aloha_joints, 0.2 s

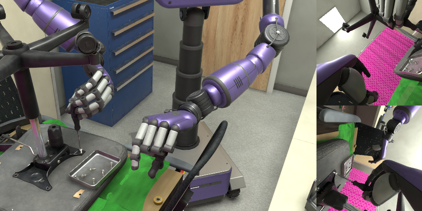R joints -9 92 -49 138 -51 -72 48, 534 -657 925, 64 -72 -27, 75 66 4, 26, tips 27 55 218, 37 107 219, 7 107 219, -21 102 213, -48 106 191. L joints 59 -15 -92 49 119 19 -69, 811 -475 846, 55 -51 -66, -27 64 -72, 45, tips 27 -33 218, 27 -132 220, 11 -76 130, -17 -70 116, -37 -68 104. Torso joints 507. Camera 1647 -705 1605, -81 26 -52, 29 96 2
[1.022, -0.267, -1.603, 0.850, 2.075, 0.325, -1.198, 0.27, 0.027, -0.033, 0.218, 0.027, -0.132, 0.220, 0.011, -0.076, 0.130, -0.017, -0.070, 0.116, -0.037, -0.068, 0.104, -0.149, 1.610, -0.861, 2.403, -0.890, -1.259, 0.839, 0.15, 0.027, 0.055, 0.218, 0.037, 0.107, 0.219, 0.007, 0.107, 0.219, -0.021, 0.102, 0.213, -0.048, 0.106, 0.191, 0.507]

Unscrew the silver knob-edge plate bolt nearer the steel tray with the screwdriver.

[1.022, -0.267, -1.602, 0.848, 2.073, 0.325, -1.197, 0.27, 0.027, -0.033, 0.218, 0.026, -0.131, 0.220, 0.011, -0.076, 0.129, -0.018, -0.071, 0.115, -0.037, -0.068, 0.104, -0.116, 1.485, -0.820, 2.421, -0.787, -1.366, 0.687, 0.06, 0.031, 0.083, 0.210, 0.036, 0.087, 0.212, 0.008, 0.100, 0.216, -0.021, 0.102, 0.213, -0.048, 0.106, 0.191, 0.507]
